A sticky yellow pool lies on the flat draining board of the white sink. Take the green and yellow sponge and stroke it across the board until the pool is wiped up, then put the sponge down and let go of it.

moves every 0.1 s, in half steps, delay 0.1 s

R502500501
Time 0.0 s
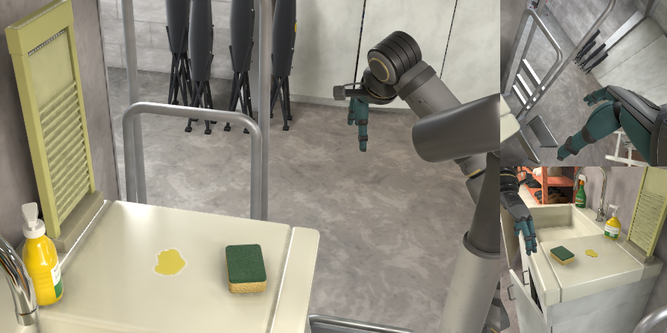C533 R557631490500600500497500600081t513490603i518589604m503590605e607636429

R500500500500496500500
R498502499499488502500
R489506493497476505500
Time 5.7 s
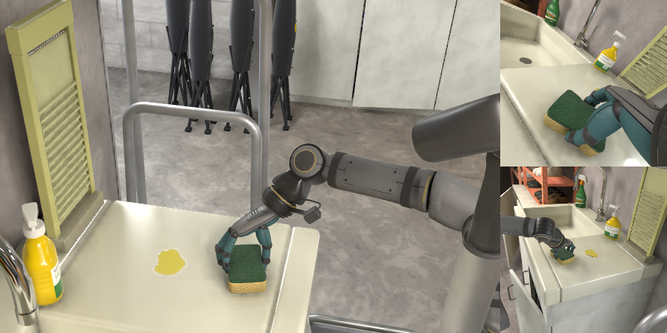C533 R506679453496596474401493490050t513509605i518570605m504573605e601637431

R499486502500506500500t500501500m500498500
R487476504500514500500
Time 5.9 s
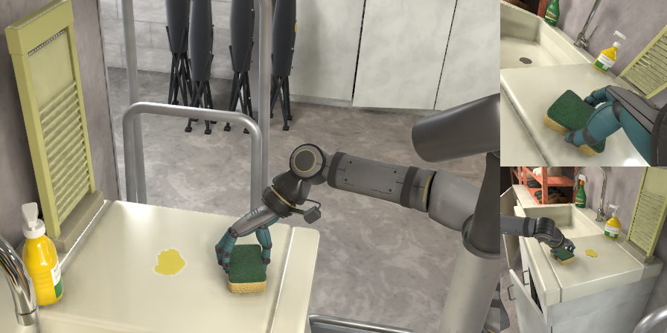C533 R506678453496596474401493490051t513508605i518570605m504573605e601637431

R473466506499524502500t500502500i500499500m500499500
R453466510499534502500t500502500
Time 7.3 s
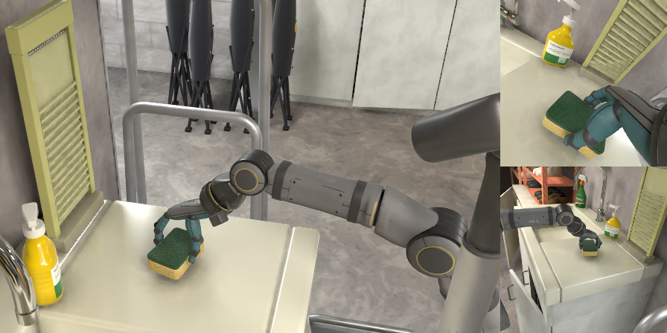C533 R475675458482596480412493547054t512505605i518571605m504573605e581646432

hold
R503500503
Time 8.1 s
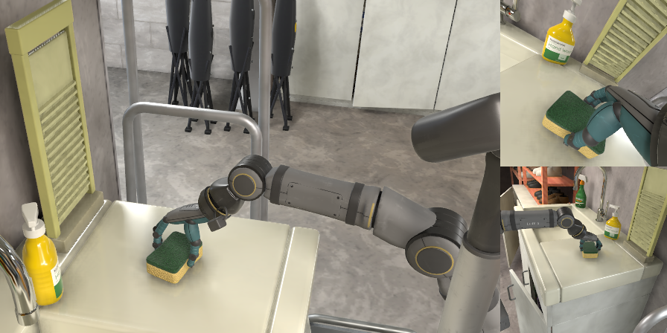C533 R474679459482596480412493547054t512505605i518571605m504573605e581646432

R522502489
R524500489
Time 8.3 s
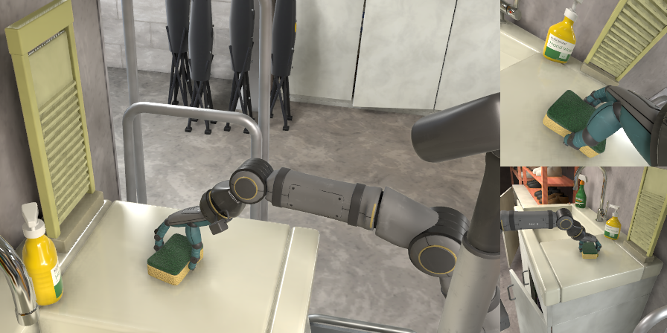C533 R476679458481596480412492547054t512505605i518572605m504573605e583644431

R526500488
R526498490
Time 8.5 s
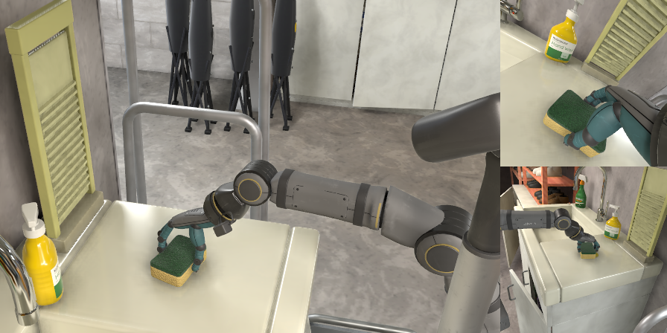C533 R478679457481596480412492547054t512505605i518572605m504573605e585643430

R517490495
R506482500
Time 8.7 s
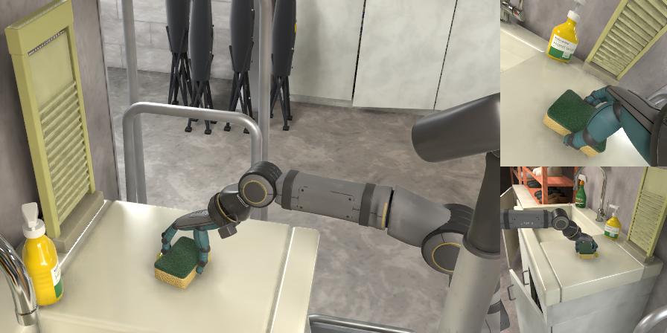C533 R480679456481596480412492547054t512505605i518572605m504573605e587642430

R485478511
R465478521
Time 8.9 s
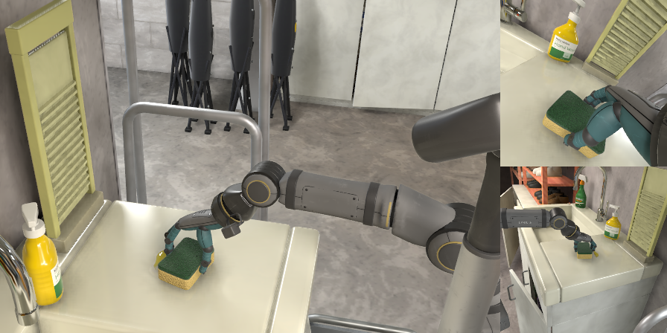C533 R480678456482596480412493547054t512505605i518572605m504573605e586642430

R445486531
R436492536
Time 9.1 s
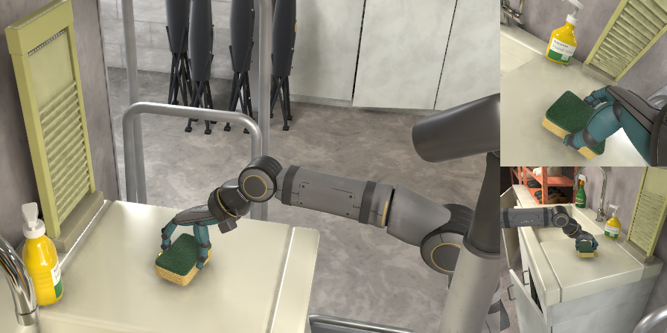C533 R476676458482596480412493547054t512505605i518572605m504573605e581646432

R443500534
R458508525
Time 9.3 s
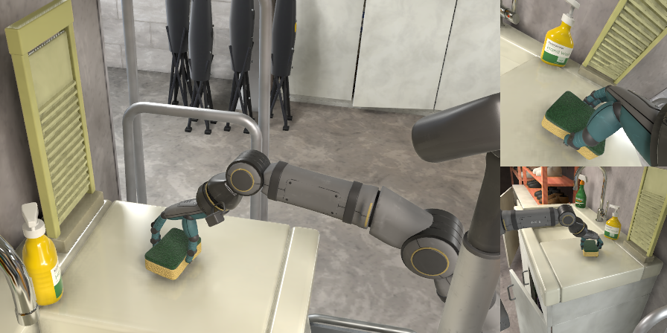C533 R471675461482596480412493547054t512505605i518572605m504573605e574652435

R476514516
R488520508
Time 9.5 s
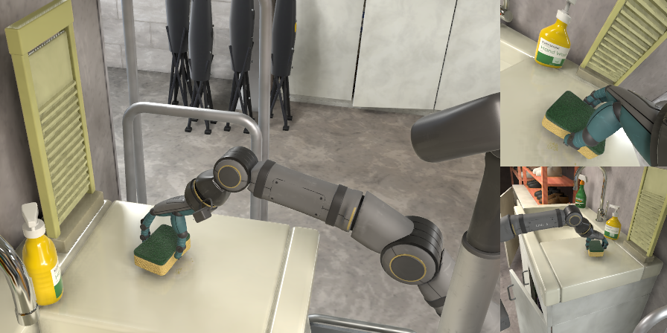C533 R467676463482596480412493547054t512505605i518572605m504573605e571655436

R502516501
R511510497
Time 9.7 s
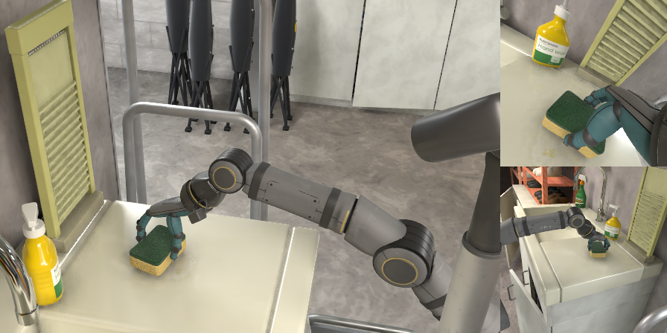C533 R466678463482596480412493547054t512505605i518572605m504573605e571655436

R520504492
R524502489
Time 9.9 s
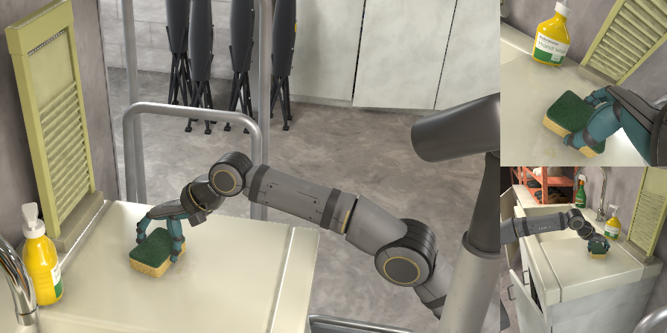C533 R467679463482596480412493547054t512505605i518572605m504573605e573653436

R529500487
R533500484
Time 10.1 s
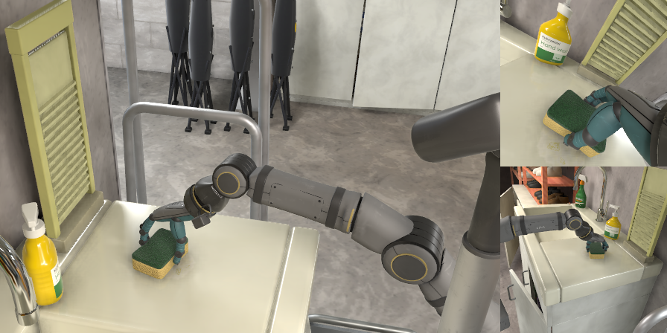C533 R469679462481596480412492547054t512505605i518572605m504573605e575651434

R540500480
R546500473
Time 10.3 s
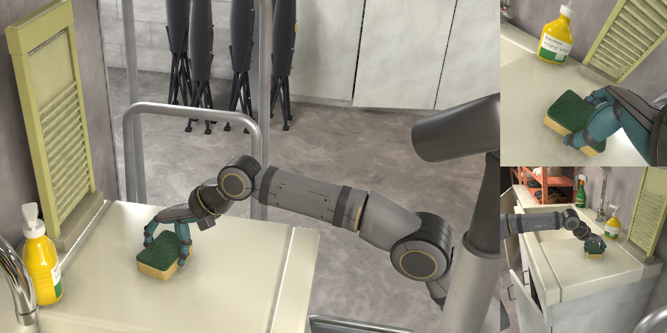C533 R471679460481596480412492547054t512505605i518572605m504573605e579648433

R550498470
R551498470
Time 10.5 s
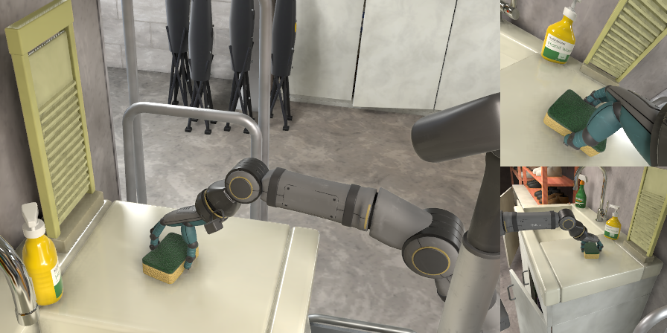C533 R475679458481596480412492547054t512505605i518572605m504573605e583644431

R546498473
R538500480499500498500
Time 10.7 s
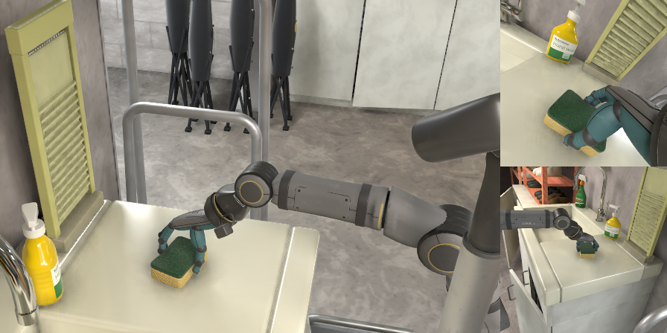C533 R479679455481596480412492547054t512505605i518572605m504573605e588642429

R513500496
R485498513
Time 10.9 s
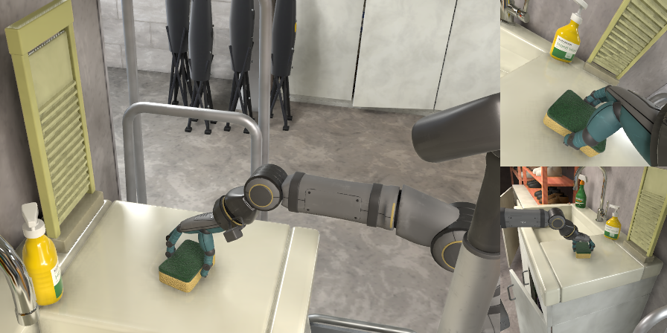C533 R482679453482596480412493547054t512505605i518572605m504573605e590641428

R459500531
R444498542
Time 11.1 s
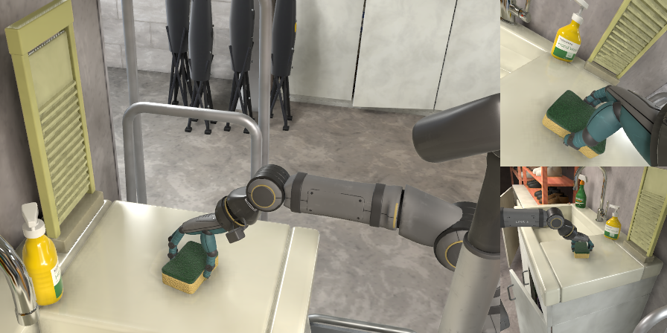C533 R480679454482596480412493547054t512505605i518572605m504573605e586642430

R439500548
R439500548
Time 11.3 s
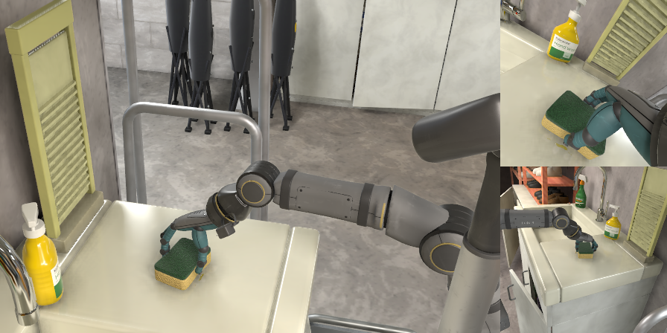C533 R475679458483596480412494547055t512505605i518572605m504573605e580646432

R455500537
hold
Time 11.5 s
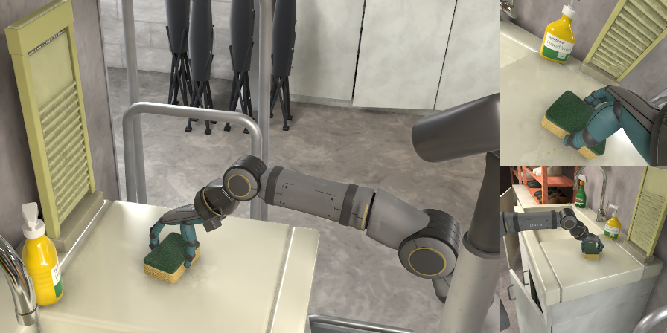C533 R470679462483596480412494547055t513505605i518572605m504573605e574652435

R506498500
R535498483
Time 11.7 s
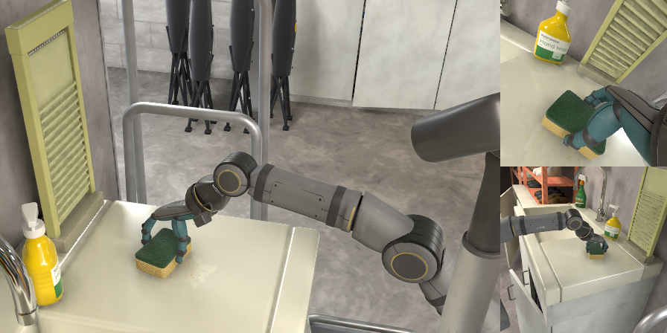C533 R468679463483596480412494547055t513505605i518572605m504573605e573653436

R556498470
R569498464
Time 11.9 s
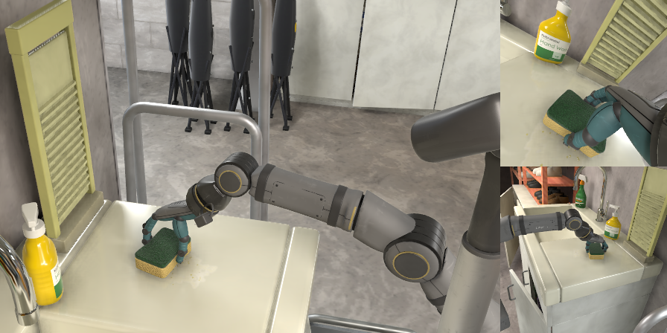C533 R471679462482596480412493547055t513505605i518572605m504573605e578648434

R574498461
R574498461
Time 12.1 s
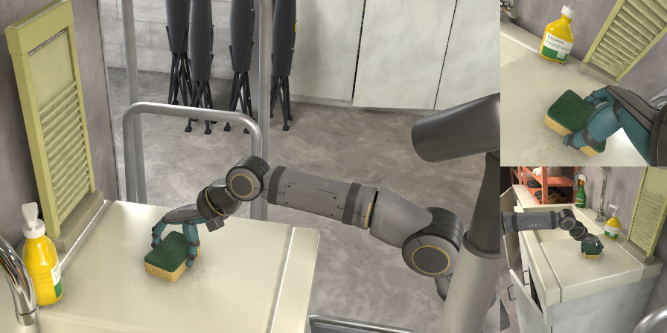C533 R477679459482596480412493547055t513505605i518572605m504573605e585643431

R563498466
R549500475
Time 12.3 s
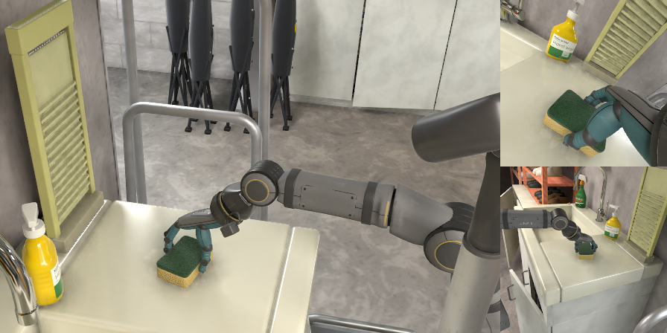C533 R483679455482596480412493547055t513505605i518572605m504573605e591640429

R529500487
hold
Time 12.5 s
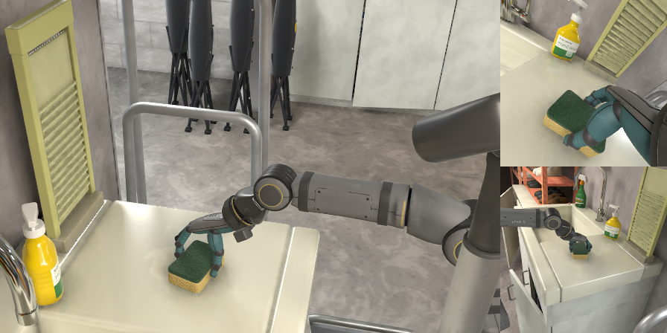C533 R486679453482596480412493547055t513505605i518572605m504573605e594639428

hold
hold
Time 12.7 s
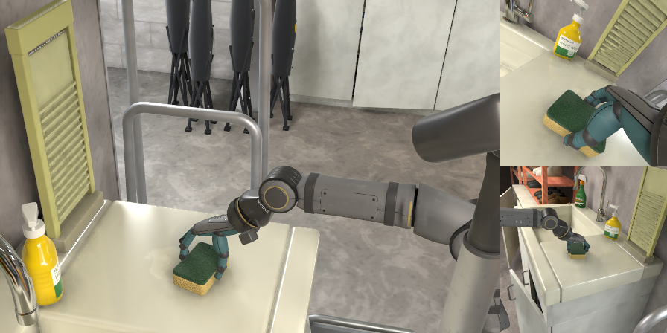C533 R487679453482596480412493547055t513505605i518572605m504573605e595638428

R502498501
hold
